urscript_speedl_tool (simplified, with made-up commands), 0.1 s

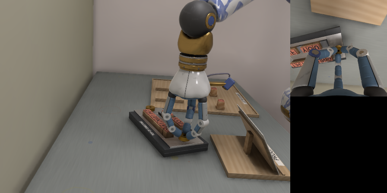R 111 295 639, 0 100 -1, -34 0 -94, 12, tips 0 -12 144, 13 8 145, -14 6 145. Base. Camera 347, 2 32 95, 100 -6 0

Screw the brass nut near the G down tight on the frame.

speedl(in_tool([0.000, 0.000, 0.000, -0.02, -0.02, 2.18]), a=5)
rq_move(255)
set_thumb([0.000, 0.000, 0.000])
set_index([0.000, 0.000, 0.000])
set_middle([0.000, 0.000, 0.000])
set_base([0.000, 0.000, 0.00])
